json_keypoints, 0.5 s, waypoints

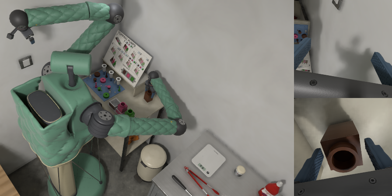R 747 -39 85, 0 0 -100, -11 -99 0, 76. L 7 362 749, 23 51 -83, -12 86 50, 110. Base. Camera -418 -879 1713, 52 38 -76, 72 -68 15
{"right": {"points": [747.4, -38.5, 205.3, 752.5, 8.6, 85.1, 742.1, -86.4, 85.4]}, "left": {"points": [-20.3, 300.8, 848.4, -0.3, 418.1, 781.6, 15.3, 306.4, 716.8]}, "base": [0.0, 0.0, 0.000]}

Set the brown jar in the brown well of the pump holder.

{"right": {"points": [747.3, -38.4, 212.8, 750.9, -3.1, 92.7, 743.4, -74.3, 92.9]}, "left": {"points": [-20.1, 300.8, 848.6, -0.1, 418.0, 781.5, 15.5, 306.3, 716.9]}, "base": [0.0, 0.2, 0.000]}
